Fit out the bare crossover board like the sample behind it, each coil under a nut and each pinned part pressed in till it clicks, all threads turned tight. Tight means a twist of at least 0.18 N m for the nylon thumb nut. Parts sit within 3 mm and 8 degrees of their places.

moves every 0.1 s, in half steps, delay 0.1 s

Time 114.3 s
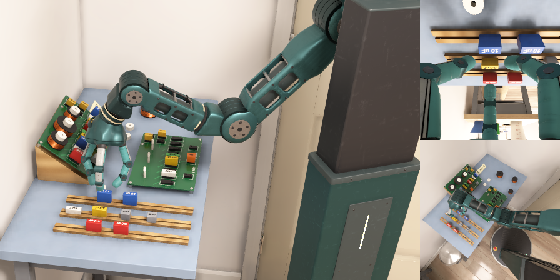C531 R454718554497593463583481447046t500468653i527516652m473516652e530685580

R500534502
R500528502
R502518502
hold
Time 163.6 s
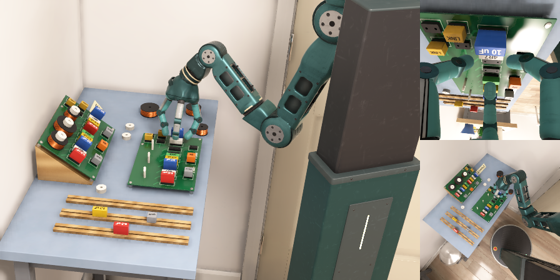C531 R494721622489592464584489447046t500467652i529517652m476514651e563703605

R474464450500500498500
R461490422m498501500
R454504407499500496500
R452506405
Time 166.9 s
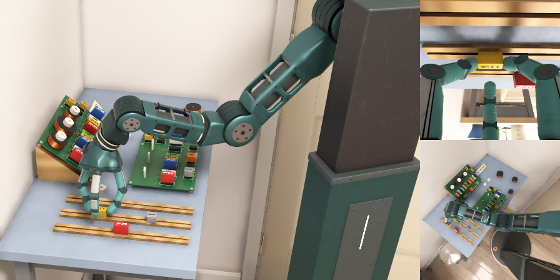C531 R452727541497593462583481448036t500474653i524514653m479512652e530684574

Rt500531481i462478471m533481474
Rt500533481i462478471m528484477
Rt500534481i461477470m515491489
R500500502m501500504
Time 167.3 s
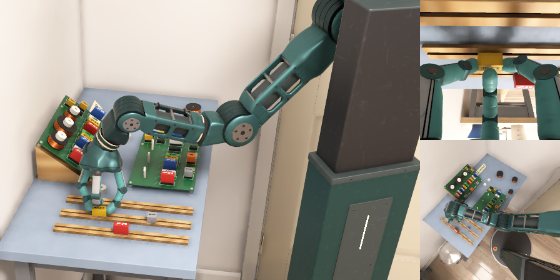C531 R452727541497593462583481448025t500475651i522513651m511494629e530684574

R500498502m495503509
R500496500m496502506
R500492500t500532481i462478472m499501501
R500488500t500528484i466480477m497501501
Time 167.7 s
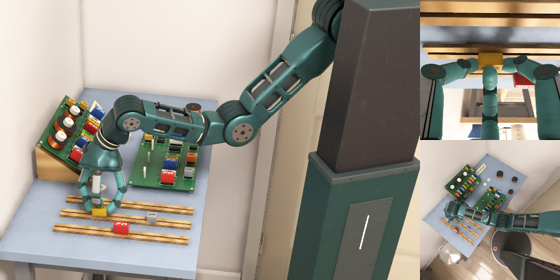C531 R452727541497593462583481448023t500475652i522513651m508495636e530684574

R500486500t500524488i470483483m493504505
R500488500t500521490i474485486m491505507
Rt500520490i475486487m492505506
Rt500521490i474485486m496502502
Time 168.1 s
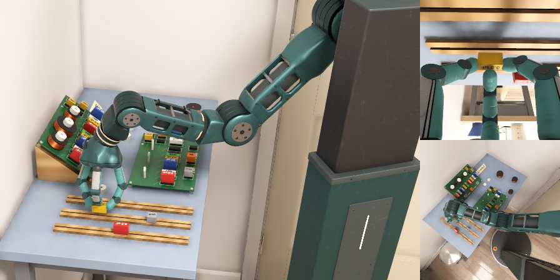C531 R452724541497593462583481448019t500475652i522513651m502499640e530684574

Rt500524487i471483482m503498497
Rt500528485i466480478m508495493
R500496500t500529484i464479476m509495493
R502482500t500529484i463479475
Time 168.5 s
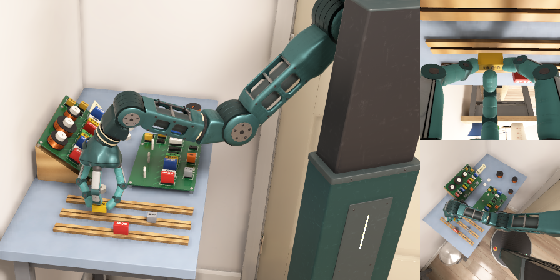C531 R452724541497593462583481448020t500476652i523513652m504497638e530684574

R503464504i464479475m502499499
R512452520t500528485i465480476m498501502
R522452543t500527485i466480477m497502503
R537472568
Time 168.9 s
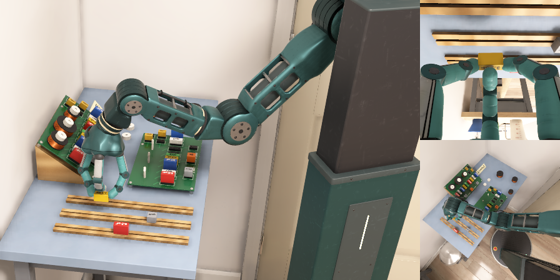C531 R454716544497593462583482448022t500476652i522513651m507496636e529683574

R547490589t500526486i467481478
R553500598
R553500600
R553500600
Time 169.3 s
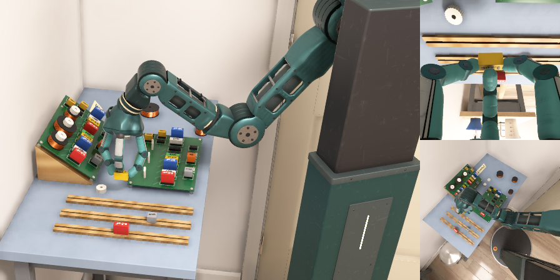C531 R464714563497593462583482448021t500476652i523513651m505497638e536690583

R553500598
R553502598
R553502600
R553500598
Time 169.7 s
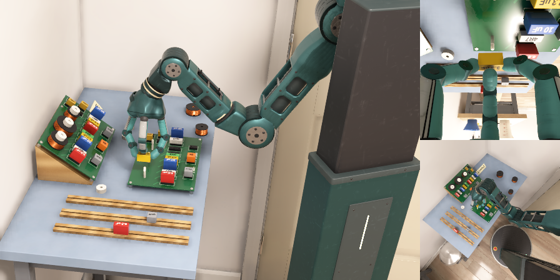C531 R476714584497593462583482448021t500476652i523513651m505497638e545696593

R553500598
R553500598
R550504594
R541518578502502498500
